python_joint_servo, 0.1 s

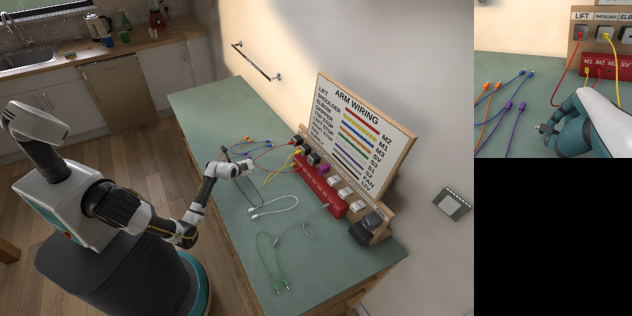R joints 17 13 99 4 -63 60, 587 -304 75, 45 39 -80, 70 -72 3, 2, tips 15 34 124, 16 56 126, 6 45 63, -10 41 57, -22 41 52. Torso joints 350. Base. Camera -176 -718 1039, 60 35 -72, 45 -89 -6
arm.servo_j([0.292, 0.224, 1.733, 0.069, -1.100, 1.055])
arm.gripper.move(0.002)
arm.move_thumb(0.015, 0.034, 0.124)
arm.move_index(0.016, 0.056, 0.126)
arm.move_middle(0.006, 0.045, 0.063)
arm.move_ring(-0.010, 0.041, 0.057)
arm.move_little(-0.022, 0.041, 0.052)
torso.move(0.350)
base.move(0.000, 0.000, 0.000)

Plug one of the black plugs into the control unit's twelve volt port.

arm.servo_j([0.236, 0.251, 1.880, -0.062, -1.157, 1.190])
arm.gripper.move(0.000)
arm.move_thumb(0.017, 0.052, 0.118)
arm.move_index(0.019, 0.038, 0.119)
arm.move_ring(-0.010, 0.043, 0.056)
arm.move_little(-0.021, 0.042, 0.051)
